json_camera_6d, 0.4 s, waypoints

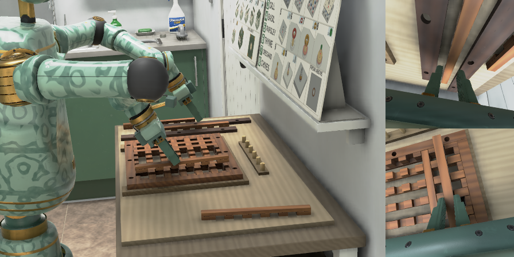R -48 77 1654, 56 78 29, 11 27 -96, 17. L 16 -40 2098, 54 79 30, -12 -28 95, 28. Base. Camera 606, -5 -96 -28
{"right": {"position": [-0.048, 0.077, 1.654], "rotation": [0.819, -0.570, -0.065, 0.113, 0.272, -0.956], "gripper": 0.017}, "left": {"position": [0.016, -0.040, 2.098], "rotation": [-0.835, 0.548, 0.051, -0.123, -0.276, 0.953], "gripper": 0.028}, "base": [0.000, 0.000, 0.000]}

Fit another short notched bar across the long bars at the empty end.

{"right": {"position": [-0.046, 0.086, 1.657], "rotation": [0.816, -0.573, -0.080, 0.114, 0.295, -0.949], "gripper": 0.000}, "left": {"position": [0.016, -0.028, 2.102], "rotation": [-0.835, 0.548, 0.051, -0.123, -0.275, 0.953], "gripper": 0.028}, "base": [0.000, 0.000, 0.000]}
